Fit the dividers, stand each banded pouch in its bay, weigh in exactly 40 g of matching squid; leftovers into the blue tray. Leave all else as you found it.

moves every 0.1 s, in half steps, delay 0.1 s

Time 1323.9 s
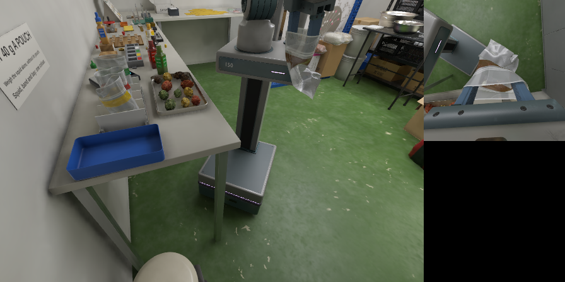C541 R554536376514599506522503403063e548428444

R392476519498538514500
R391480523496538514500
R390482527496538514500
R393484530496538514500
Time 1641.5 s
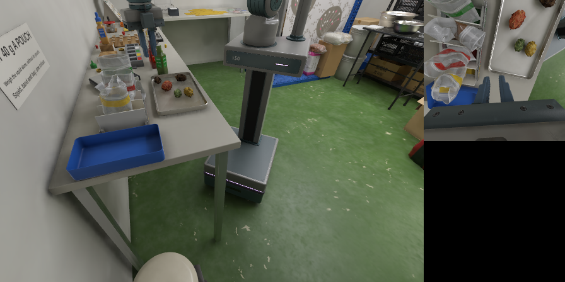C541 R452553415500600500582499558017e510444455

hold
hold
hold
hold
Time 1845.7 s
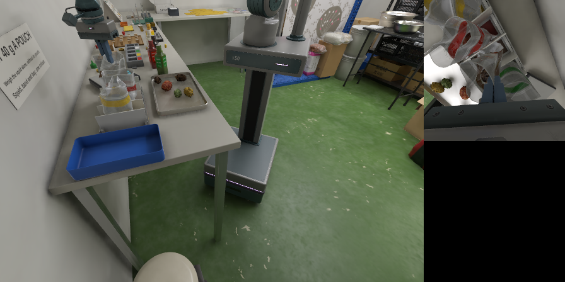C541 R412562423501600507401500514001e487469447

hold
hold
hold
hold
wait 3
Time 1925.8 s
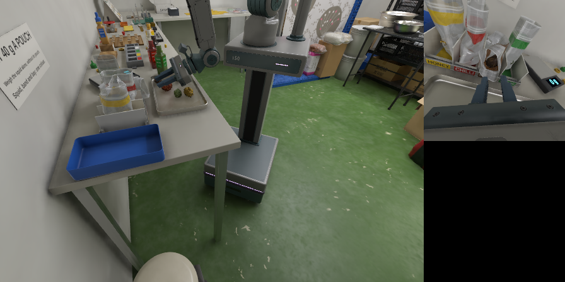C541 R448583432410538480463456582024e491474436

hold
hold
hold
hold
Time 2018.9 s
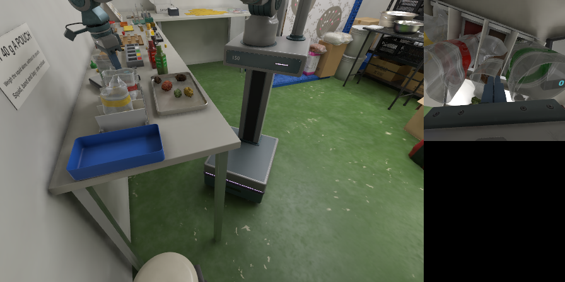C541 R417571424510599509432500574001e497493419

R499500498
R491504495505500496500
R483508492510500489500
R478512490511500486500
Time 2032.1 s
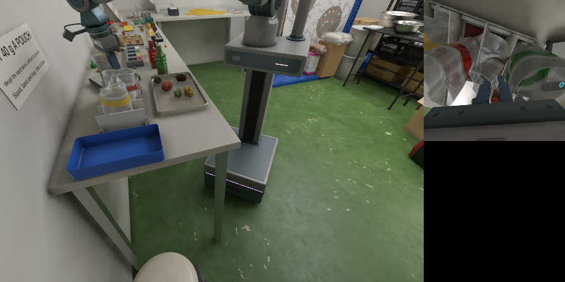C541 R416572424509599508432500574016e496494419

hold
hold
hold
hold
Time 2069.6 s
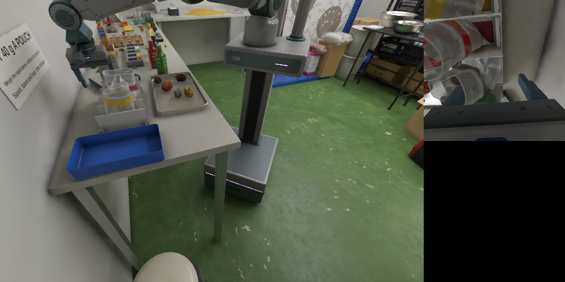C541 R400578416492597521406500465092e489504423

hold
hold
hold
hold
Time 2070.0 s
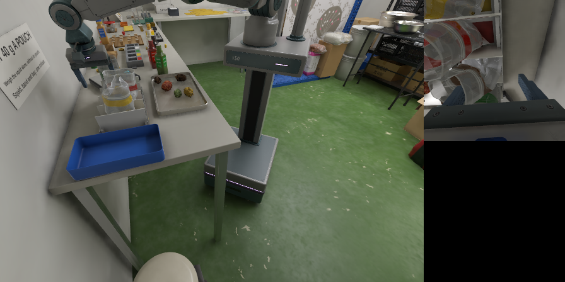C541 R400578416492597521406500465092e489504423

hold
hold
hold
hold
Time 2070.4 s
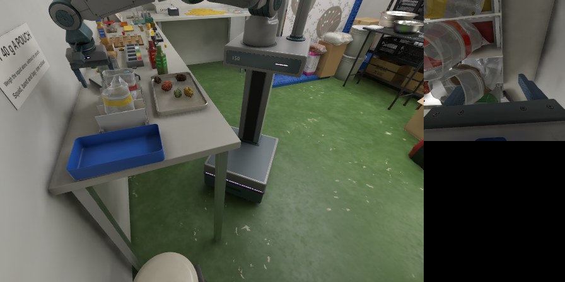C541 R400578416492597521406500465092e489503423

hold
hold
hold
hold
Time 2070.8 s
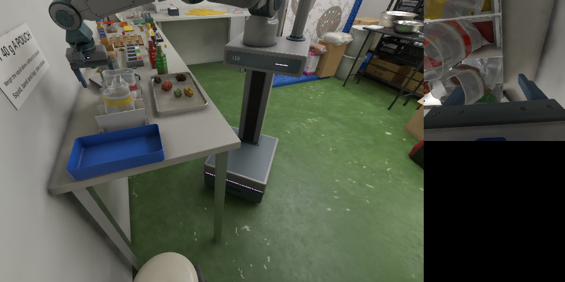C541 R400578416492597521406500465092e489504423

hold
hold
hold
hold
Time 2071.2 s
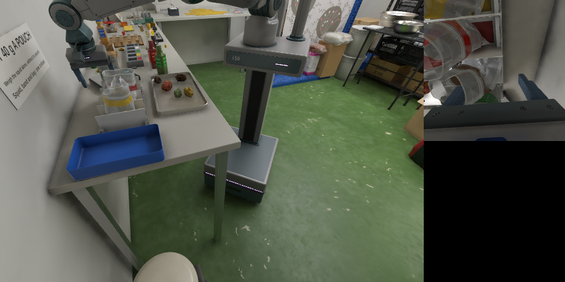C541 R400578416492597521406500465092e489504423

hold
hold
hold
hold
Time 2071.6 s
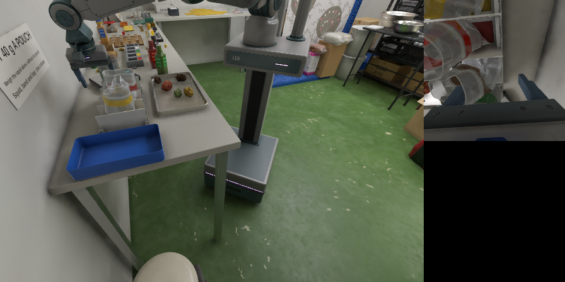C541 R400578416492597521406500465092e489504423

hold
hold
hold
hold
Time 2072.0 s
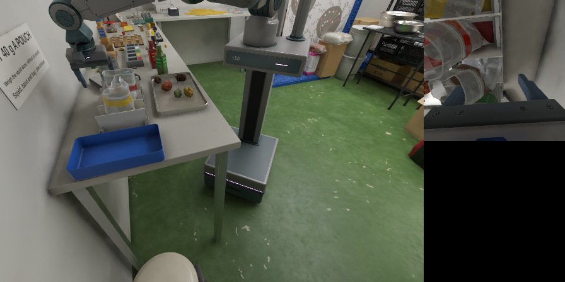C541 R400578416492597521406500465092e489504423

hold
hold
hold
hold
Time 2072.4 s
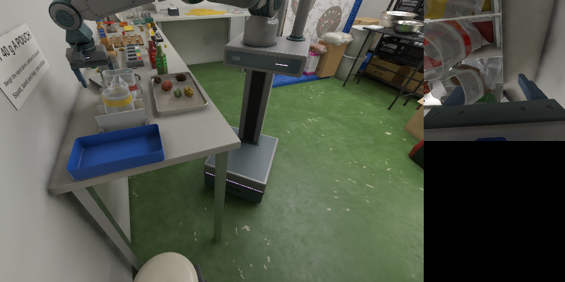C541 R400578416492597521406500465092e489504423

hold
hold
hold
hold
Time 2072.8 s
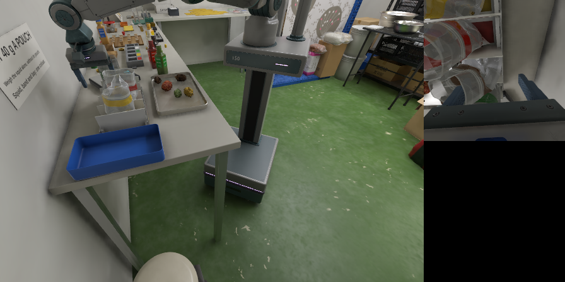C541 R400578416492597521406500465092e489504423

hold
hold
hold
hold
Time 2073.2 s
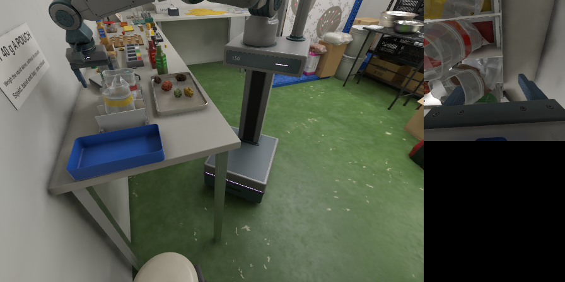C541 R400578416492597521406500465092e489504423

hold
hold
hold
hold
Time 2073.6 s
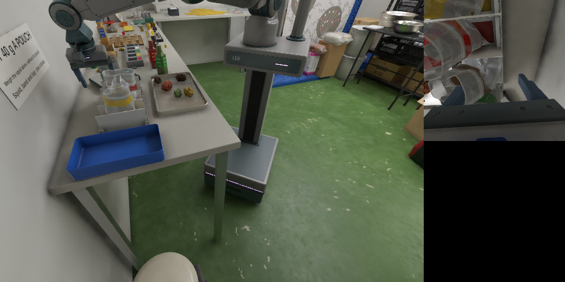C541 R400578416492597521406500465092e489504423

hold
hold
hold
hold
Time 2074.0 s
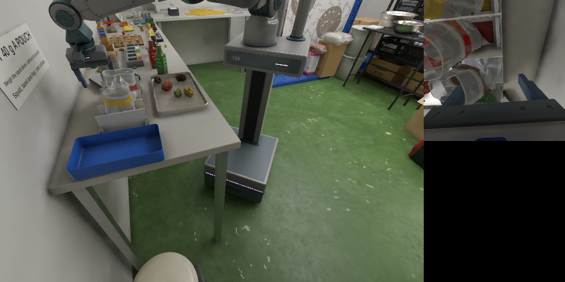C541 R400578416492597521406500465092e489504423

hold
hold
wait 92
R503498507503504503484
R508496514507510506468
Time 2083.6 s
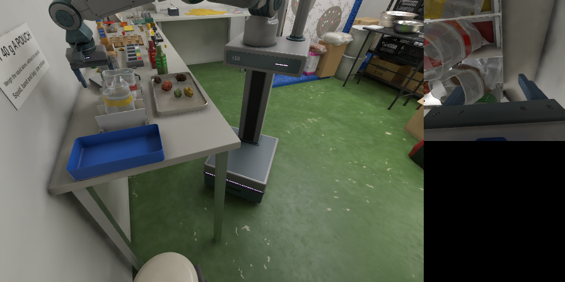C541 R400578416492597521406500465092e489504423

R513496514508514508500
R513496514508514508486
R511496515507512506500
R512498512504510505490
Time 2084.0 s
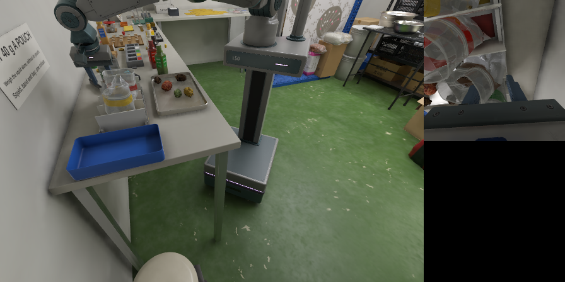C541 R403578419490596527403497474046e492502420

R510498509
R511498504501502502492
R509498505
R510500502
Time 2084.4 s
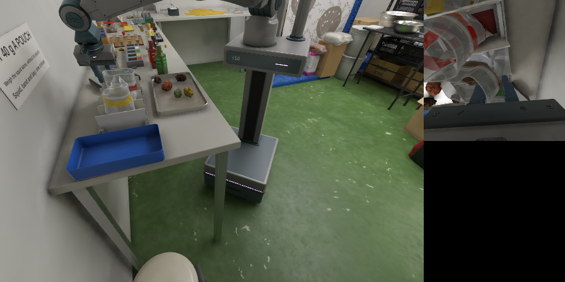C541 R405577421489595529403496477028e495501417

hold
hold
hold
hold
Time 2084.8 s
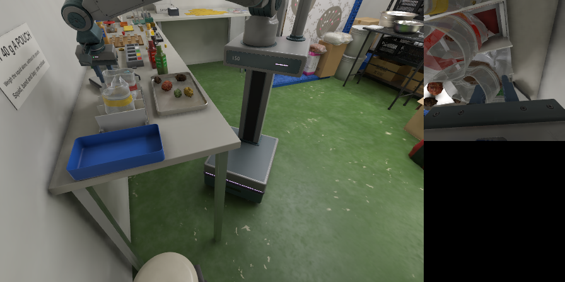C541 R406577421489595529403495477028e497500417

hold
hold
hold
hold
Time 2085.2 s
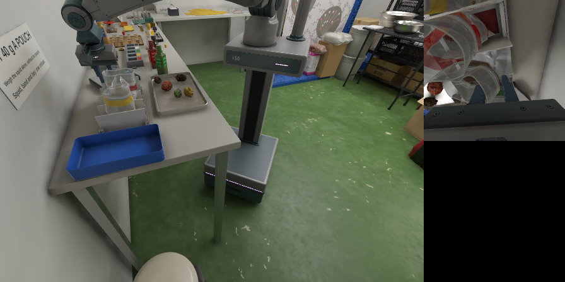C541 R406577421489595529403496477028e496500417

hold
hold
hold
hold
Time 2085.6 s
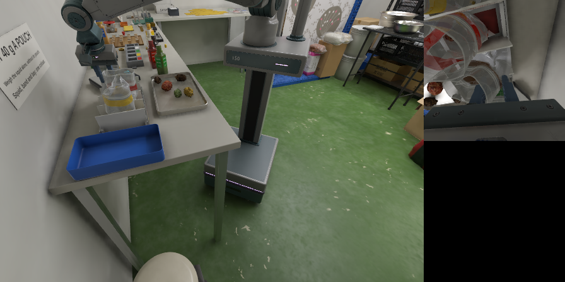C541 R406577421489595529403496477028e496500417

hold
hold
hold
hold
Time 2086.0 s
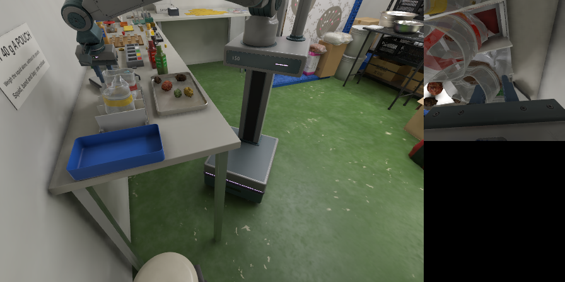C541 R406577421489595529403496477028e496500417

hold
hold
hold
hold
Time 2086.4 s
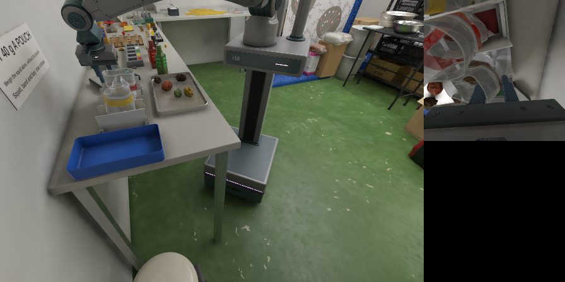C541 R406577421489595529403496477028e496500417

hold
hold
hold
hold
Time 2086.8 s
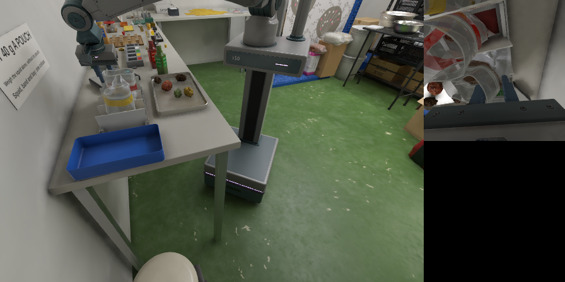C541 R406577421489595529403496477028e496500417

hold
hold
hold
hold
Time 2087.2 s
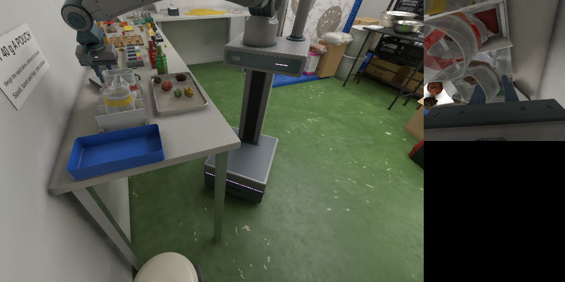C541 R406577421489595529403496477028e496500417

hold
hold
hold
hold
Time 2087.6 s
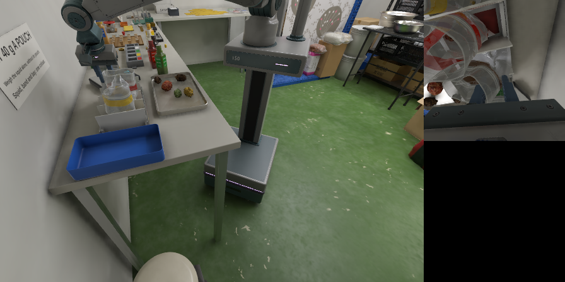C541 R406577421489595529403496477028e496500417

hold
hold
hold
hold
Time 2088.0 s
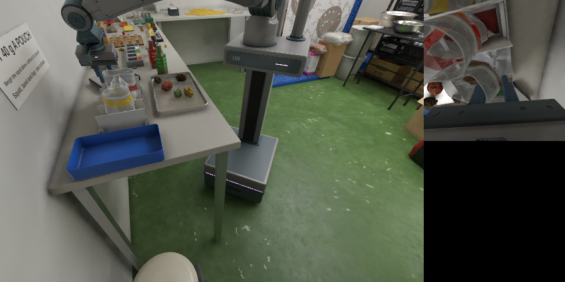C541 R406577421489595529403496477028e496500417

hold
hold
hold
hold
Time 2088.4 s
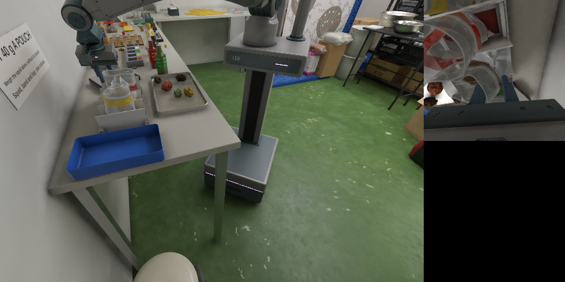C541 R406577421489595529403496477028e496500417

hold
hold
hold
hold
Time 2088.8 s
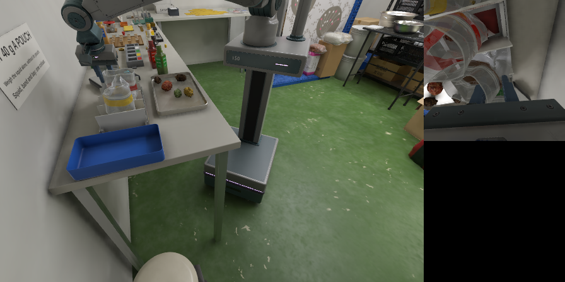C541 R406577421489595529403496477028e496500417

hold
hold
hold
hold
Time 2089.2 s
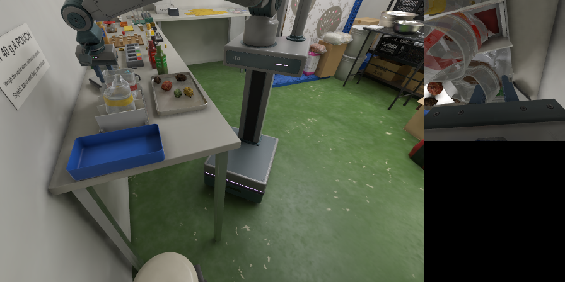C541 R406577421489595529403496477028e496500417

hold
hold
hold
hold
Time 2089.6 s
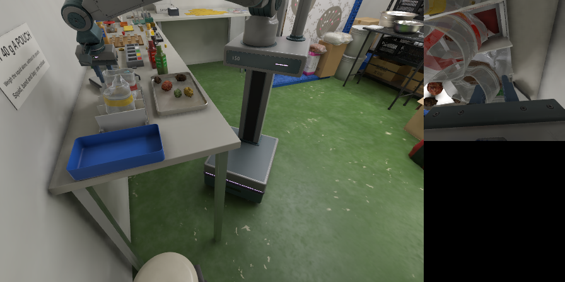C541 R406577421489595529403496477028e496500417

R503500503501500497495
R507500506502502495491
R509500505503502492500
R508502503503502492493
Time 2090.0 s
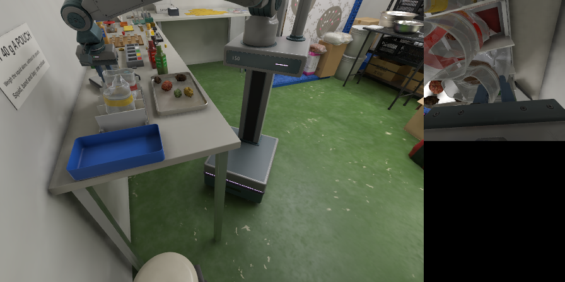C541 R406577421491595530403497478019e496500417

R507502501503502492500
R508500503503504492503
R506500504503504492500
R503500503503502492500
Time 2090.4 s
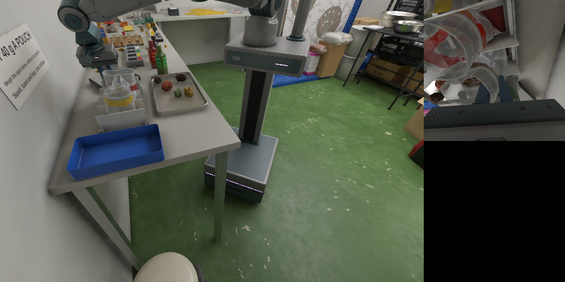C541 R408578422496595532402503479016e494502418

R503500501
hold
hold
hold
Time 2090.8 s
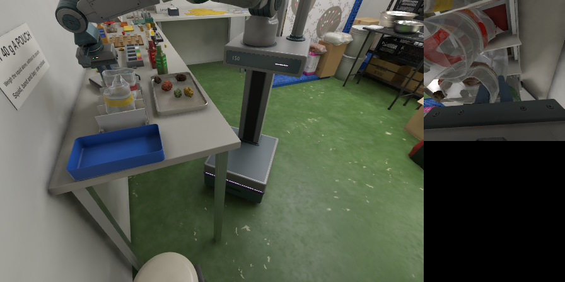C541 R409578422500594533402507480016e493503419

hold
hold
hold
hold
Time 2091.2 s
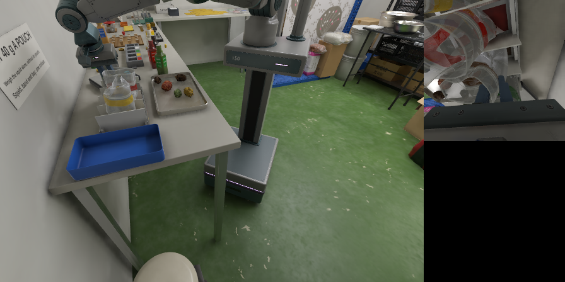C541 R409578422500594533402507480016e493503419

hold
hold
hold
hold
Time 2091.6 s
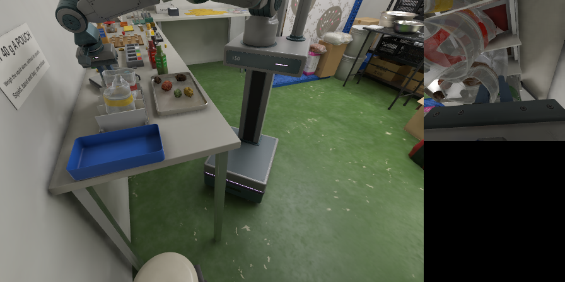C541 R409578422500594533402507480016e493503419

hold
hold
hold
hold
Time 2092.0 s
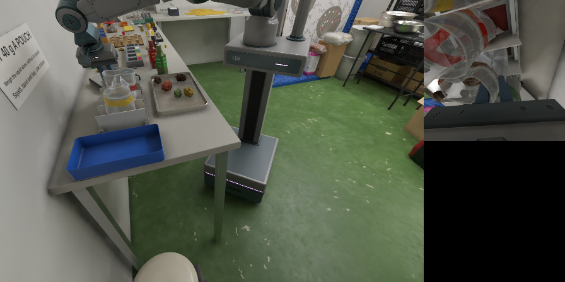C541 R409578422500594533402507480016e493503419

hold
hold
hold
hold
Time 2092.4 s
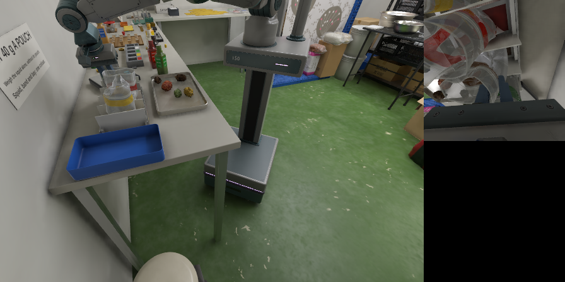C541 R409578422500594533402507480016e493503419

hold
hold
hold
hold
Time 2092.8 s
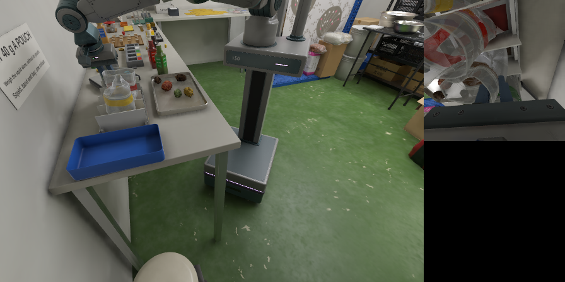C541 R409578422500594533402507480016e493503419

hold
hold
hold
hold
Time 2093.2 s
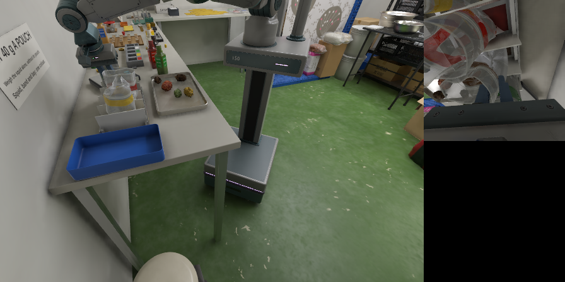C541 R409578422500594533402507480016e493503419

hold
hold
hold
hold
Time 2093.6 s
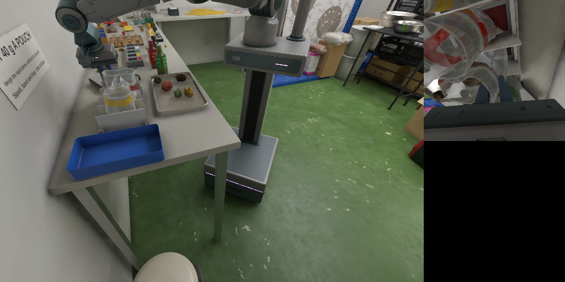C541 R409578422500594533402507480016e493503419

hold
hold
hold
hold
